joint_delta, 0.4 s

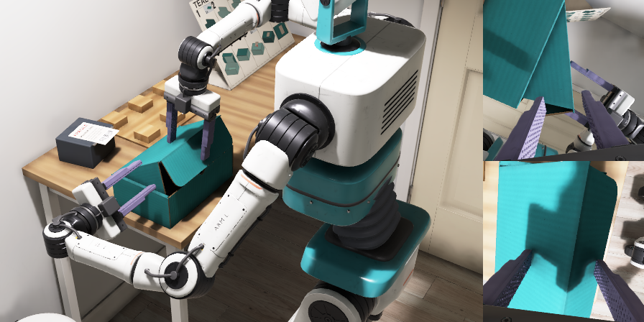R joints 95 6 -95 94 -93 85 -2, 428 42 156, 13 0 -99, -99 1 -13, 90. L joints 18 37 -10 71 -52 95 -148, 440 202 154, -1 -100 0, 56 -1 83, 53. Torso joints 369. Base. Camera -460 1179 1106, 45 -69 -57, -84 -54 0

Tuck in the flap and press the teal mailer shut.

R505504485533456485535499 L500501500497501503498500 B500500500
